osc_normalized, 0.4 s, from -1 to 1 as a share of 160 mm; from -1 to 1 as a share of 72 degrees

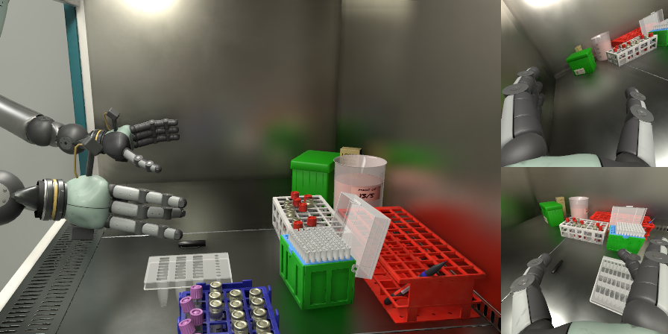R 460 -267 126, 91 36 -20, 38 -92 7, 105, tips 0 -63 146, 23 98 133, 0 60 147, -23 98 133. L 441 140 129, 97 -25 -7, -25 -86 -44, 126, tips 0 76 145, 23 -74 147, 0 -74 147, -23 -74 147. Camera 520 -991 374, 11 96 -25, 99 -12 0

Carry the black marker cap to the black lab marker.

[-0.032, 0.154, -0.032, -0.436, -0.049, 0.067, -0.24, 0.000, 0.051, -0.002, 0.000, 0.000, 0.000, 0.000, -0.087, -0.017, 0.000, 0.000, 0.000, 0.000, 0.000, 0.000, 0.000, 0.000, 0.000, -1.00, 0.000, 0.000, 0.000, 0.000, 0.000, 0.000, 0.000, 0.000, 0.000, 0.000, 0.000, 0.000]
